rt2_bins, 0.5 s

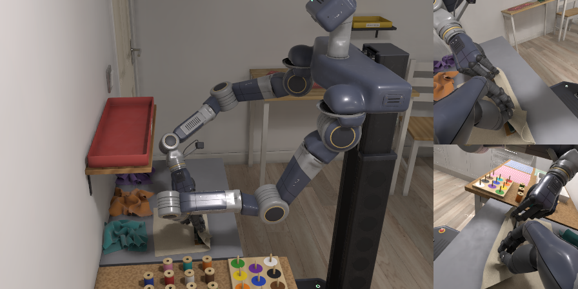R 457 -43 47, -38 0 -93, 0 100 0, 0, tips 16 47 121, 23 54 124, 5 53 124, -10 43 56, -22 42 51. L 454 95 48, -38 -5 -92, 0 100 -6, 0, tips 16 -43 123, 24 -54 125, 6 -54 124, -10 -43 56, -22 -42 51. Base. Camera 508 1289 942, -8 -89 -44, -100 9 0

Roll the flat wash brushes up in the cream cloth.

0 136 128 124 128 136 128 255 128 128 128 128 128 128 128 128 128 128 128 128 128 128 128 137 128 124 129 136 128 255 128 128 128 128 128 128 128 128 128 128 128 128 128 128 128 128 128 128
